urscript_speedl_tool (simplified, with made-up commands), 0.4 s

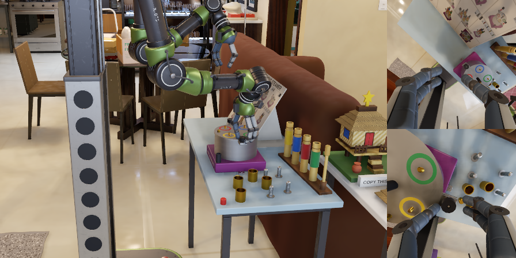R 194 591 1550, 3 100 -5, 57 -6 -82, 42, tips 0 -30 145, 12 29 146, -12 29 146. L 134 380 1859, 0 100 0, 76 0 -65, 36, tips 0 27 145, 12 -26 147, -12 -26 147. Base. Camera 1501, 0 34 94, 100 -1 0

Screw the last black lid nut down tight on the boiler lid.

right: speedl(in_tool([0.000, -0.012, 0.002, 0.04, 0.04, -0.81]), a=5)
right: rq_move(169)
right: set_thumb([0.000, 0.000, 0.000])
right: set_index([0.000, 0.000, 0.000])
right: set_middle([0.000, 0.000, 0.000])
left: speedl(in_tool([-0.001, 0.000, 0.000, 0.00, 0.00, 0.00]), a=5)
left: rq_move(181)
left: set_thumb([0.000, 0.000, 0.000])
left: set_index([0.000, 0.000, 0.000])
left: set_middle([0.000, 0.000, 0.000])
set_base([0.000, 0.000, 0.000])
